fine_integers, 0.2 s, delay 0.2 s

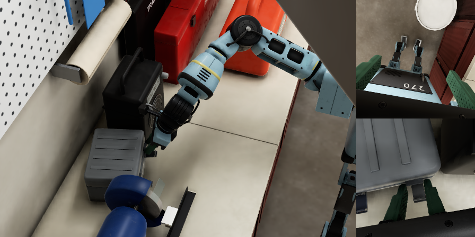R 319 -771 100, 11 -45 -88, -97 -24 0, 28. L 299 -12 369, 0 0 -100, 0 -100 0, 110. Camera 1367 -293 1533, -62 -22 -75, -33 94 -1
31860,-77124,10032,21970,-17169,5412,2793,29920,-1248,36913,31403,10,-1,11000

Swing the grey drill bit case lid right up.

32346,-78793,16460,21563,-16852,6153,2383,29918,-1193,36919,31399,10,2,11000
